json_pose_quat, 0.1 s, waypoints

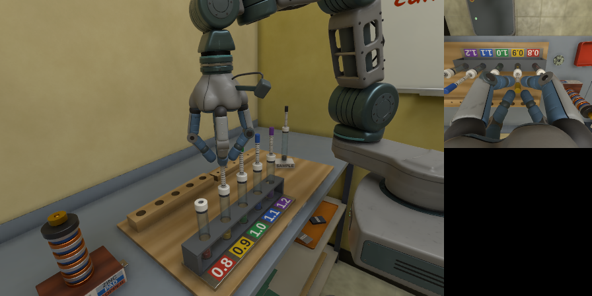R 405 245 245, 0 1 -100, 73 68 1, 23, tips 0 -22 157, 21 0 157, 0 21 157, -21 0 157. Base. Camera 131 575 424, 59 -72 -36, -78 -62 -6
{"arm": {"position": [0.405, 0.245, 0.245], "rotation": [0.001, -0.400, -0.917, -0.003], "gripper": 0.023, "thumb": [0.000, -0.022, 0.157], "index": [0.021, 0.000, 0.157], "middle": [0.000, 0.021, 0.157], "ring": [-0.021, 0.000, 0.157]}, "base": [0.000, 0.000, 0.000]}

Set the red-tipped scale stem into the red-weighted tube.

{"arm": {"position": [0.424, 0.222, 0.285], "rotation": [0.001, -0.399, -0.917, 0.000], "gripper": 0.025, "middle": [0.000, 0.020, 0.157]}}
